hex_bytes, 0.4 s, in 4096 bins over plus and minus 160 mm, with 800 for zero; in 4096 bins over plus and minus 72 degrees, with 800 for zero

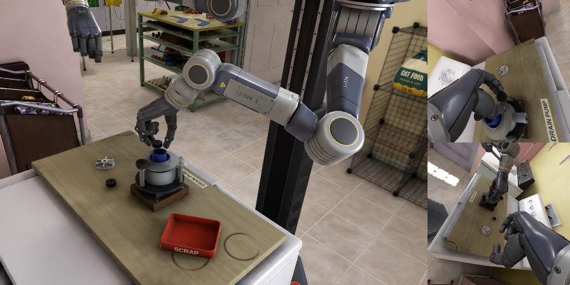R -312 294 927, 0 100 0, 53 0 -85, 16, tips 17 25 107, 17 68 108, 6 43 74, -10 40 66, -22 39 60. L -107 421 730, 0 100 -1, 94 -1 -35, 27, tips 15 -26 125, 24 -68 125, 6 -68 125, -10 -40 60, -22 -40 55. Base. Camera 567, 4 49 87, 100 -7 0

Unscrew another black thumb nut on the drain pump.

800800800800800800D668008008008008008008008008008008008008008008007FB80180A805801D07B708008008008008008008008008008018048288007FE81F800800800
